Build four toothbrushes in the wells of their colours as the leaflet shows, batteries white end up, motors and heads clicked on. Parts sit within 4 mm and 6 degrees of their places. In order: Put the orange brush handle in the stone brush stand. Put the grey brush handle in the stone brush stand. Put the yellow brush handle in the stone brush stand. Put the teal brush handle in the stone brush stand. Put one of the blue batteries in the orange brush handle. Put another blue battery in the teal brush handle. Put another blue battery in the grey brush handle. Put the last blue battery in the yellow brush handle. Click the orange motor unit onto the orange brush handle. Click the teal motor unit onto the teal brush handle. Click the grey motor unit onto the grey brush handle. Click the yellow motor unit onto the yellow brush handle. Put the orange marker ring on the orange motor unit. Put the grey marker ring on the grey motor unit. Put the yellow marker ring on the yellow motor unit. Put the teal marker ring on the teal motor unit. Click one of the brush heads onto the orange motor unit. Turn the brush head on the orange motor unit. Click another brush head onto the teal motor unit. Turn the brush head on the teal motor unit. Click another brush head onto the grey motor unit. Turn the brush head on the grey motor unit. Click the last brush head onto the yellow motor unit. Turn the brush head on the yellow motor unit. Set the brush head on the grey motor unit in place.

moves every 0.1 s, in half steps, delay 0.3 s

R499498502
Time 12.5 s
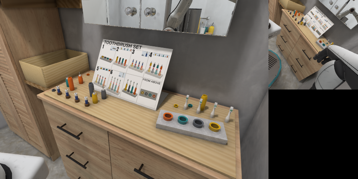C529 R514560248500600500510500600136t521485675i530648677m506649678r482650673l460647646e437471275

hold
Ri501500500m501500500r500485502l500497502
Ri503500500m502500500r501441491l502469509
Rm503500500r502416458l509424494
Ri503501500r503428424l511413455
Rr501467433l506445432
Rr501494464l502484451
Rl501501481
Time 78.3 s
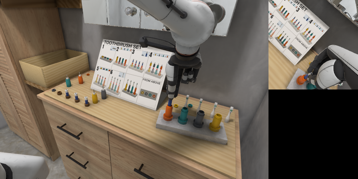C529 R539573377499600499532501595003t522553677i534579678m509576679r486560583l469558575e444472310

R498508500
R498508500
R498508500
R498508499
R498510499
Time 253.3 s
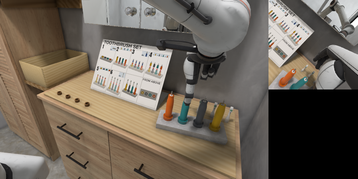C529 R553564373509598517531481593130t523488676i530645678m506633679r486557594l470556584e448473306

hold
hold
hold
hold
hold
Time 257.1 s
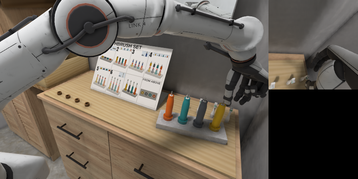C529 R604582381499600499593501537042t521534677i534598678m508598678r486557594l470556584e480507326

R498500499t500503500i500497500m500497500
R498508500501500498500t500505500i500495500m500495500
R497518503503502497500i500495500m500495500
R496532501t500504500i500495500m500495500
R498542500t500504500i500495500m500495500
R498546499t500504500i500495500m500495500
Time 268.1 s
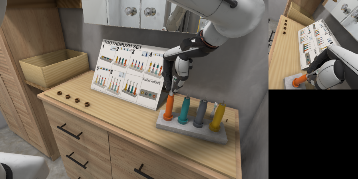C529 R539566377503600507456495589003t522553676i534576678m509578679r485561580l469560572e461482314

R498498499i499501500m500501500l502497505
R498496499492512502500i499496501m500497501r499499507l502498504
R497492497485528506500i500495501r499500503l501500502
R497490497489540505500i500497500m500497500r500500503l501500503
R498496499496548501500r500500502
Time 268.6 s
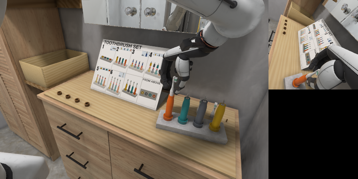C529 R539566377503600507456495589025t521545677i534593677m509591677r486558589l469555580e461482314

R496496499500558498500
R496498499501564498500l500500501
R496496501501568498500
R496498501500574498500
R496496501500570498500
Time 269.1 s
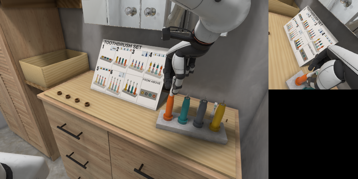C529 R539565377499600499494501600020t521546677i534587678m509587678r486558594l470555584e452476312

R496496501501558496500
R498498500499550496500
R498498499499548496500
R498498500499546496500
R496498501500542498500
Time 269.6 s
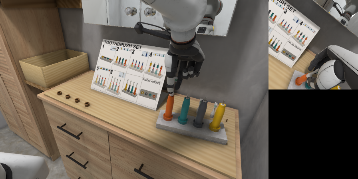C529 R538565377498600500553501585020t521546677i534587678m509587678r486558594l470555585e436468308

R496498501498540499500
R498498500498540499500
R498498500498540499500
R498498500498542499500
R498498500498542499500
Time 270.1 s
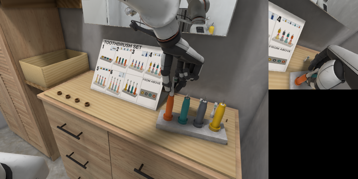C529 R538565377499600500585501552020t521546677i534587678m509587678r486558594l470555585e428466308

R498498500498544499500
R498500499498548499500
R498500500498548499500
R500498500498544499500
R500500500498534499500
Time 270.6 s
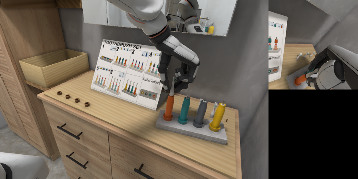C529 R538565377499600501599501514020t521546677i534587678m509587678r486558594l470555585e428466311

hold
R498500499498504500500
R498498499
hold
Rt500505500i500495500m500496500
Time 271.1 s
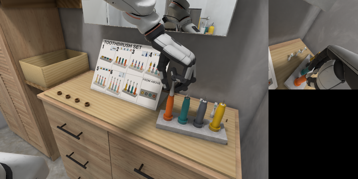C529 R538565377500600501599500485020t521546677i534587678m509587678r486558594l470555585e430468314

Rm500495500
Rt500505500i500495500m500495500
Rt500505500i500494500m500495500
Rt500505500i500495500m500495500
Rt500505500i500494500m500495500
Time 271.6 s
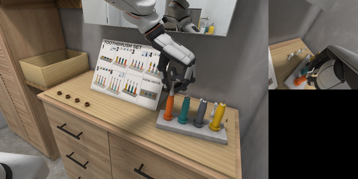C529 R538565377499600500599501485013t521549677i534584678m509584678r486558594l470555585e430468315

Rt500505500i500494500m500495500
Rt500501499i499498499m500500499
Rt501505498i499498498m500499499r500500498l500501498
Ri499498498r500500496l501501496
Rt501506498i499497499m500498499r500500496
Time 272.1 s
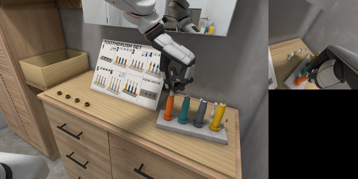C529 R538565377499600500599501485000t521555677i534577679m509576678r486558594l470555585e430468315

Rm500498500r500500496l501501496
R498498500500494500500r500500496l500501497
R499498502500480500500r500500496l500501497
R497500503500468500500r500501496l500501497
R498500500500460500500m500499499r500501497l500501497
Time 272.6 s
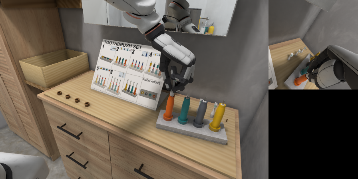C529 R538565377499600500599501485000t521557676i534577678m509576677r486558590l470556580e430468315

R498500499500456500500t500506499r500501497
R497500497502454501500t500506498i499496499m500499499r500501497l500501498
R498500499502454501500r500501497l500501498
R500500498502456500500t500506498r499501497l500501498
R500500498502458500500r499501497l500501498
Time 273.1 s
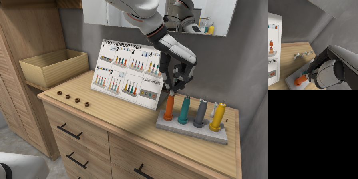C529 R538565378500600499599501515000t522557676i534577678m509575677r486558584l469558576e428467311

R499500496502460501500
R500500498502460501500r500502499
R500500498502456501500
R498498499502456501500
R498498499502456501500
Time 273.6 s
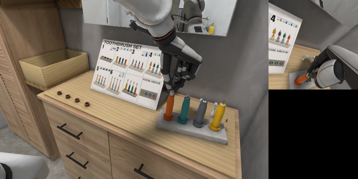C529 R538565377500600499585501553000t523559676i534577679m509574676r485560580l468560573e429466308

R498500500502454501500
R500500500502448501500
R500498498502442501500
R500500498500438502500
R498500499500436502500
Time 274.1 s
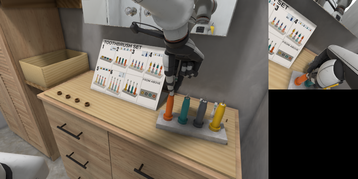C529 R538565377500600499552501585000t523559676i534577679m509574676r486561580l468560572e437469308

R498500499500438502500
R498498499501446504500
R498498499501456504500
R498500499500460502500
R498500499500470502500
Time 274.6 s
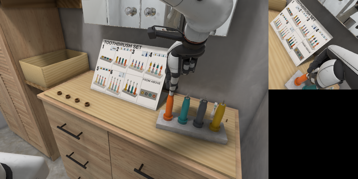C529 R539565377502600499498501600000t523559676i534577679m509575676r486561580l468560572e451475312

R498502500499486502500
hold
hold
R496502499
hold
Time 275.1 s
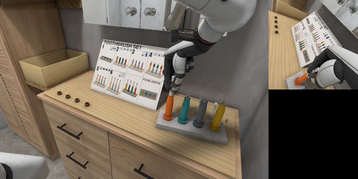C529 R539565377501600500472501596000t523559676i534577678m509574676r486561580l468560572e457480314

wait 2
R496498499500482502500
R496496499500462502500
R498496500500454502500
R496496501500454500500
R496498501498456500500
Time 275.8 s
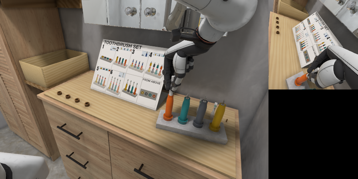C529 R539565377500600500463500593000t523559676i534577679m509575676r486561580l468560572e461483315

R498498500499460502500
R498500500499474502500
R498502499
R496500499
Rt499502499
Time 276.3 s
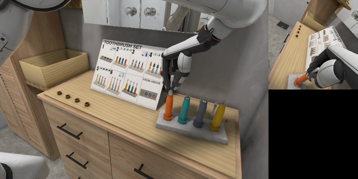C529 R539565377501600501432500573000t523559676i534577679m509575677r486561580l468560572e469491320

Rr500499501l501499502
Rr500499502
Ri499497499m500501501r500499502
Rt499497500i500503499m500507501r500499502l501498503
Rt499485501i501514500m500517502r500498506l501497504
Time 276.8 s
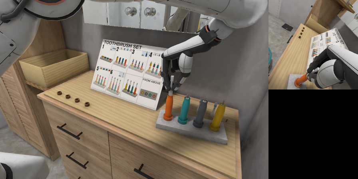C529 R539565377500600500429500570000t523558676i534577678m509574676r486561581l469559573e470492321

Rt499477501i500521500m500519501l501498509
Rt499479501i500517500m501522502r500496506l501499507
Ri499511500m500512500r500497505
Rt500496500i500504500m500506500r500499504l500500502
Ri500501500l500500502
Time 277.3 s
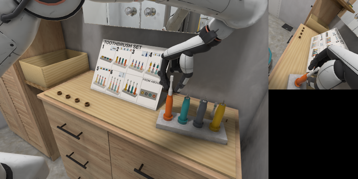C529 R539565377500600500429500570029t522541677i534593678m509591678r486558588l470556581e470493321

Rr500501502
Rr500501502
R498496499
R498486499
R498472499
R498456499
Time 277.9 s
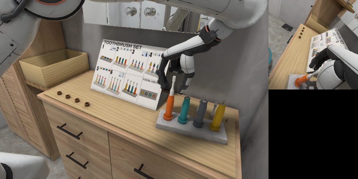C529 R539565377500600500429500570045t521534677i534600678m509600678r486557593l469556585e470493321

R498446499
R498438499
R502434500500502500500
R517438494500512500500
R535450485498524500500
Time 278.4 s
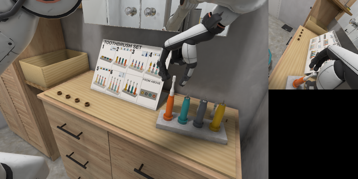C529 R539553377500600500429500570044t521534677i534599678m509600678r486557594l469556585e469492320

R552482479498530500500
R558514477500534500500
R554530478502534500500
R549530480502534500500
R543530481500534498500
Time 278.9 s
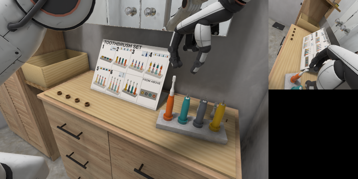C529 R549545373500600499445500584044t521534677i534599678m509600678r486557594l469556585e475497318

R539532482500534498500
R536532487501536498500
R535534491501536496500
R535532501501534496500
R538530513501534498500
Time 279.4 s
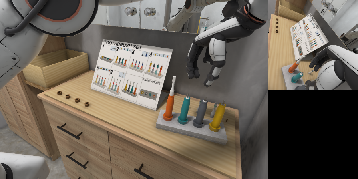C529 R560553369498600499471500596044t521534677i534599678m509600678r486557594l469556585e476497314

R542530520501536498500
R542528529501534496500
R548530537501534496500
R555532546499534496500
R563542552500532498500
